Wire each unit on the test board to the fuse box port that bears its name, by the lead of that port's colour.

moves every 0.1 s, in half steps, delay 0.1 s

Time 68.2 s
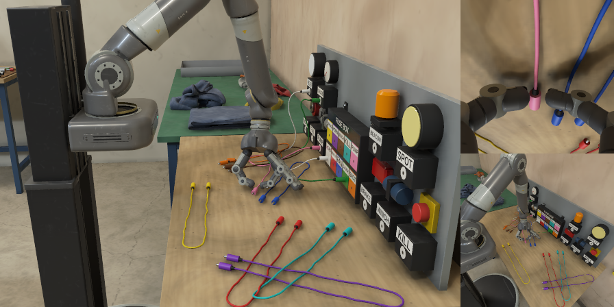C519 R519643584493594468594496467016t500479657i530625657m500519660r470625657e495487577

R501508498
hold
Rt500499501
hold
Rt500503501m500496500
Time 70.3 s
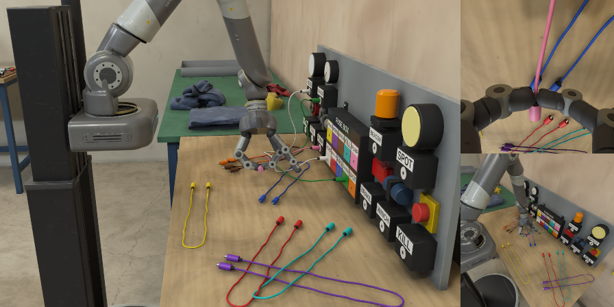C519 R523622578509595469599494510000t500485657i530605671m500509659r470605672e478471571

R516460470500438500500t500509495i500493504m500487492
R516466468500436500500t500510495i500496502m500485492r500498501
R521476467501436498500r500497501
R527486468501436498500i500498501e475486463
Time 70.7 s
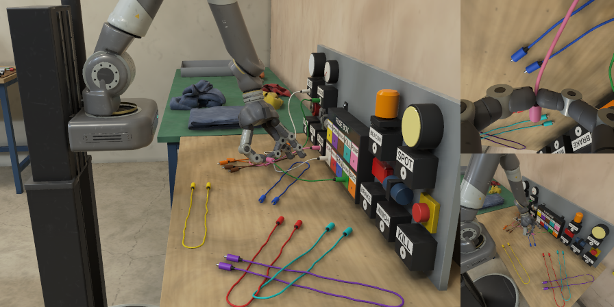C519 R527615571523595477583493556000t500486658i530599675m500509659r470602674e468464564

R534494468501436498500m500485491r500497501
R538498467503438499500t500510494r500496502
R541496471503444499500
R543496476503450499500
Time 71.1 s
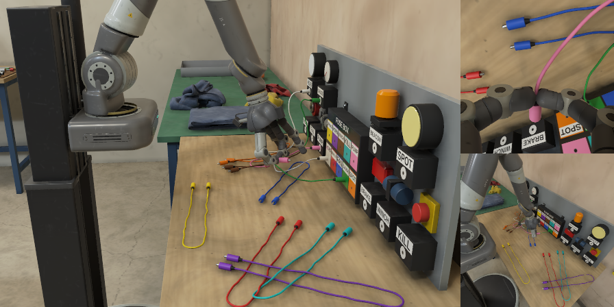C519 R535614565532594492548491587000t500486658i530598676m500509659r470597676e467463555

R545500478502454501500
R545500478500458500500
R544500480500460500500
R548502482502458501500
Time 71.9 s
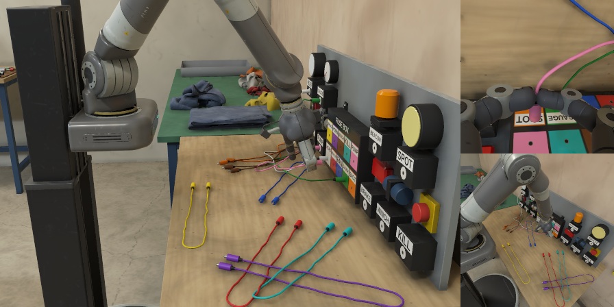C519 R555615557530595513490490599000t500486658i530598676m500509659r470596676e472476520

R543506495500486500500
R531506497
Rt500508496i500499500m500488494r500498500
R502500501501502498500t500505497m500492496
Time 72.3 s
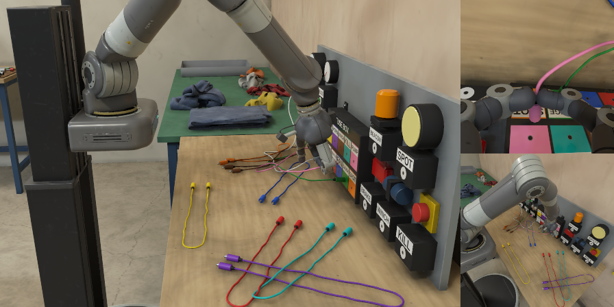C519 R564616556528595516481489598000t500486658i530597676m500509659r470595676e477486512

Rt500505498i500499500m500493497
Ri500498501
R504500501m500492496r500501500
R511498500499498502500
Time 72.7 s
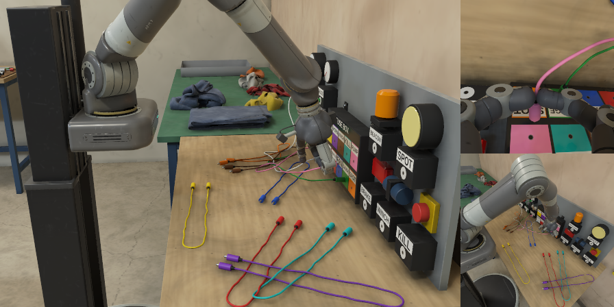C519 R564616556529594516481489598000t500486658i530595676m500509660r470594676e477485512

R519498501
R527496502499500502500
R532496501499500502500
R530498501
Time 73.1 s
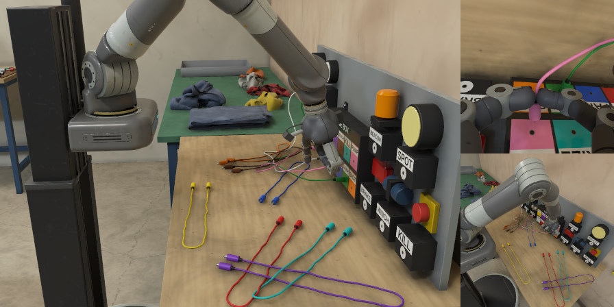C519 R568615556528595516481489598000t500486658i530595677m500509660r470595676e479488512

R525500501
R521498501498500499500e511514498
R518496504e510512497
R516492508500500500500e509506504
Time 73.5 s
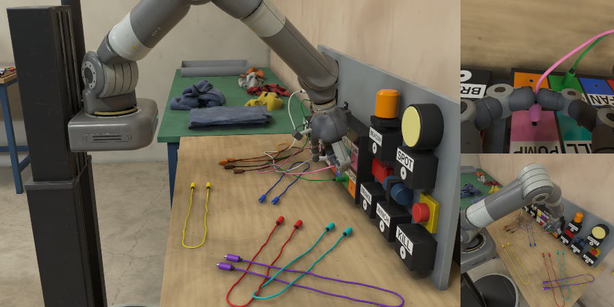C519 R574615557527595515481490598000t500486658i530595677m500509660r470595676e482491512

R517488511e508502507
R522488510t500507496m500490494e510504508
R525492507t500508495m500488493e511506506
R529494507t500509494m500487492
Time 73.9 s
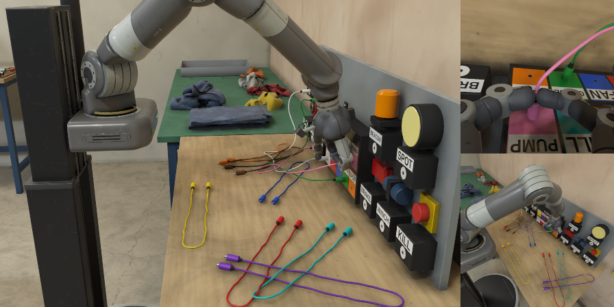C519 R575614557526595515482490598000t500485659i530595677m500509660r470595676e484492512

R529496507t500510494m500485491
Rt500511494m500484491
R526494505
R518496504
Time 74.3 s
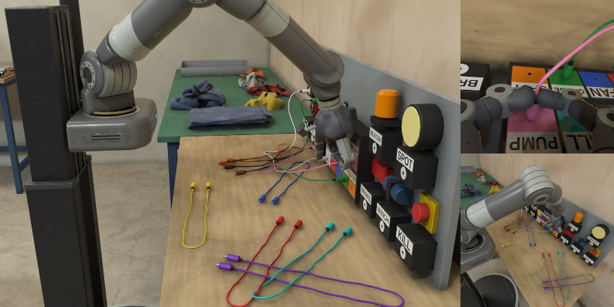C519 R576614558526595515482490598000t500486658i530595677m500509660r470595676e485492513

R507496503
R500496504
R494496504
hold
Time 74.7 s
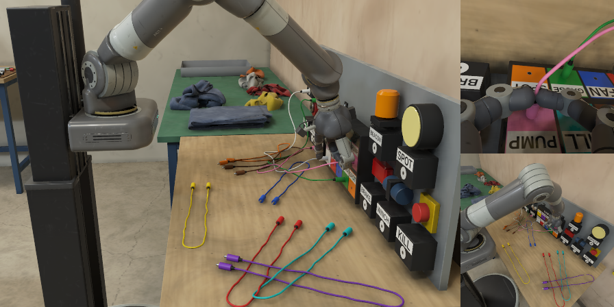C519 R576613558527595515481490598000t500485659i530595677m500508660r470595676e483491513

hold
R497498503
R495498502t500509494i500506497m500489493r500506497
R493496502t500502496i500516491m500499497r500517491
R493490502t500495499i500521488m500509500r500522487
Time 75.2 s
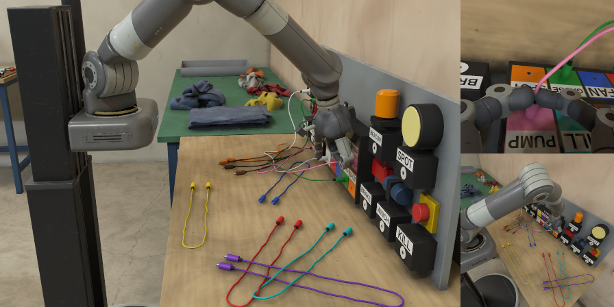C519 R576613558527595515481490598000t500485659i530596676m500508660r470596676e483491513

R489474500t500494499i500516490m500510500r500520487
R483462500i500514489m500510502r500515489
R466464500500510500500t500497500i500506495m500505501
R449474500500522500500i500507494r500504496
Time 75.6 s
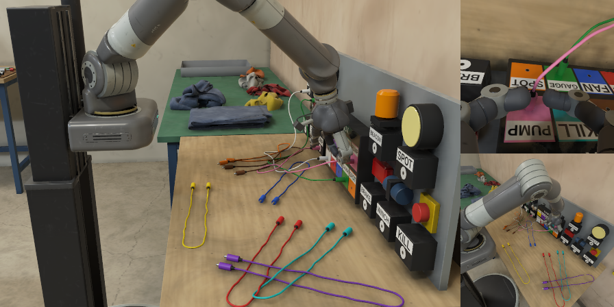C519 R572607558527595515482490598016t500480658i530616664m500518660r470622659e478485514

R438482505500538500500i500504497m500499500
R433492507497552501500i500505496m500499500r500503497
R433500507497556501500i500505496r500505496
R431504506499558502500i500504496
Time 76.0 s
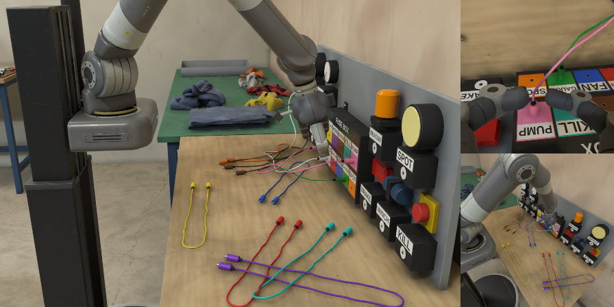C519 R559604559531595505513491599016t500479658i530621660m500518660r470621660e470470529

R432506504499558502500r500503497e476460576
R432508504497558501500e480470571
R433512507497558501500
R433512507497558501500
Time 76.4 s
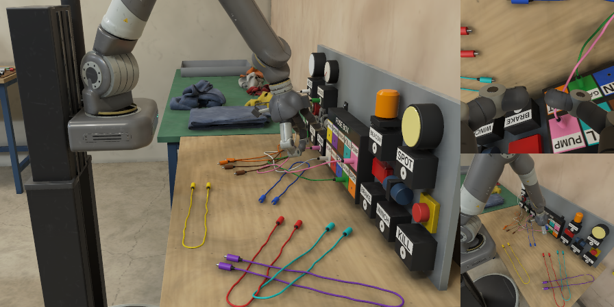C519 R546606559530595493549491587016t500479658i530624657m500518660r470625657e466464542

R438514506497560501500
R441516508499562502500
R450518509499562502500
R460520509497564503500
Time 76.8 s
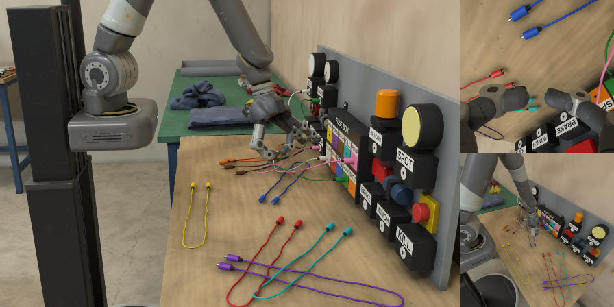C519 R532609560523595479583492556016t500479658i530624657m500518660r470625656e464462553

R475524510499566504500
R489526511499568502500
R498528510497568501500e554534505
R502530511497566503500e557538502
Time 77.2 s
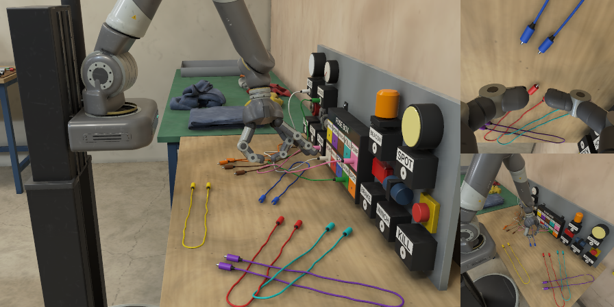C519 R525614563507595469600494502016t500479658i530624657m500518660r470625656e474467557

R509532510499562504500
R517532511499558502500
R524530509499546502500
R529530507499532502500
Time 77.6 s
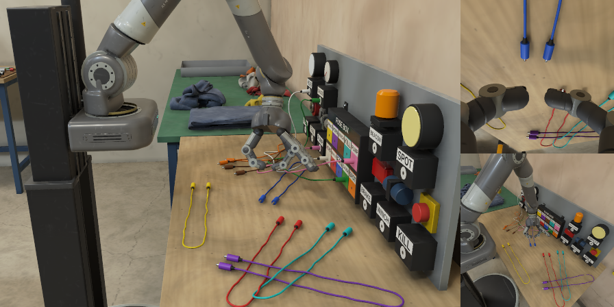C519 R527620565491595469592495461016t500479658i530624657m500518660r470625656e483474558

R530526505500518500500
R526520504
R515510501
hold
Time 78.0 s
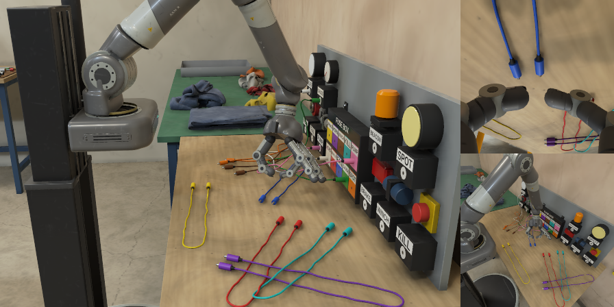C519 R533626566485594470584496447016t500479658i530624657m500518660r470625656e492482558

hold
hold
R503512503501502498500
R506528507501506498500
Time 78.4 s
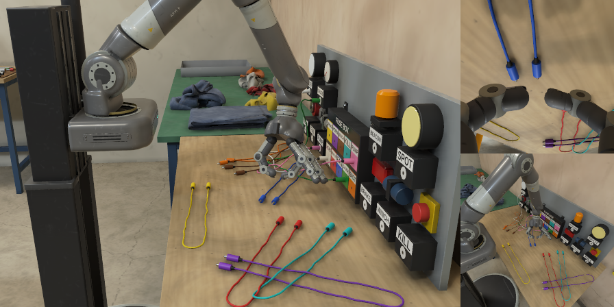C519 R533626566486594470585496447016t500479658i530624657m500518660r470625656e491482558

R505542508500506500500
R504548506498504499500
R503548503
R501542503501502498500
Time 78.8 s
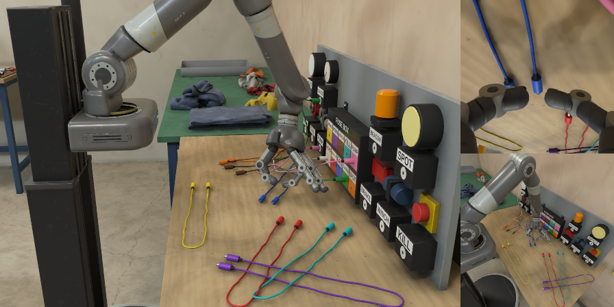C519 R535636567485594470582495444016t500479658i530624657m500518660r470625656e498489561

R498532495
R495524490
R495516490e508510490
R498510493
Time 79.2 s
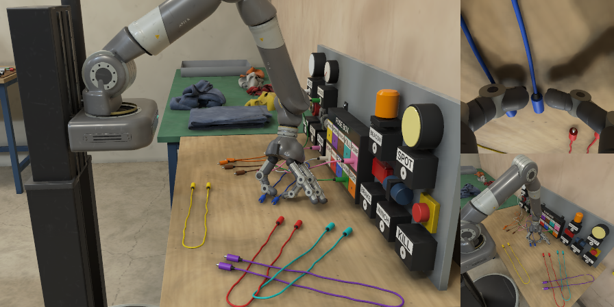C519 R534643566485594470582495443016t500479658i530624657m500518660r470625656e501493560

hold
R498504499
Rt500500501
hold
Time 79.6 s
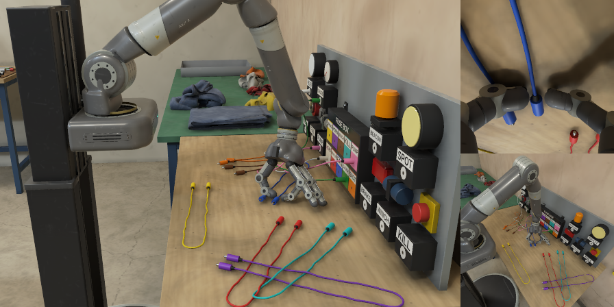C519 R534643566486595471582495443016t500479657i530624657m500518660r470625656e501493560

hold
Rt500503501m500496500
Rt500504501m500495500
Rt500504501m500495500
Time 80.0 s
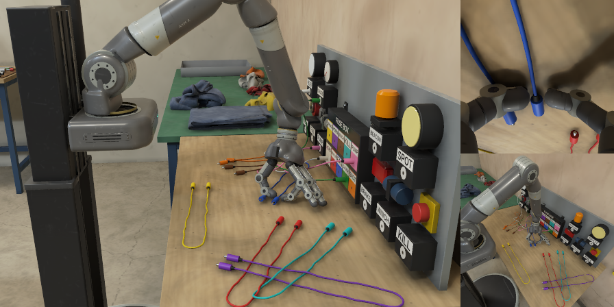C519 R534643566485595471582495443013t500481657i530624657m500516660r470625656e501493560

Rt500504501m500495500
Rm500495500
Rt500503501m500495500
Rt500503501m500495500
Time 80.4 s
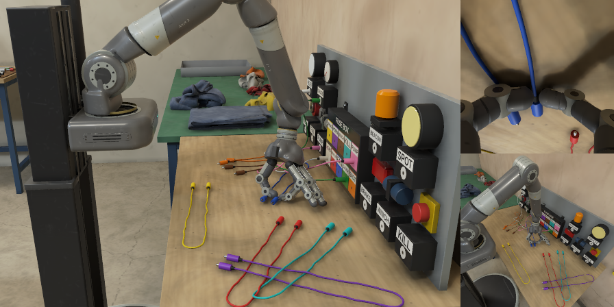C519 R534643566486595471582495443003t500485657i530624657m500510660r470625656e501493560

Rt500499500m500499499
R501504498t500502499i500498502m500494497r500497503
Rt500503499i500495505r500494505
R501502498t500503499i500494505r500494505
